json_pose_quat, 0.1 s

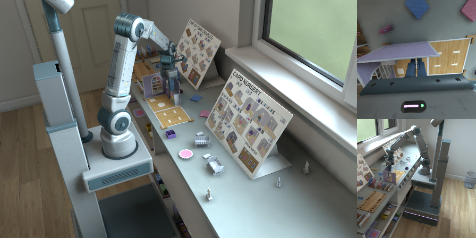R 414 253 817, 5 1 -100, -1 -100 -1, 4. Base. Camera -110 -1229 1710, 29 77 -57, 92 -38 -5
{"arm": {"position": [0.414, 0.253, 0.817], "rotation": [0.003, -1.000, 0.007, -0.025], "gripper": 0.004}, "base": [0.000, 0.000, 0.000]}

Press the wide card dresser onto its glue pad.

{"arm": {"position": [0.426, 0.253, 0.810], "rotation": [0.004, -1.000, 0.007, 0.002], "gripper": 0.007}}
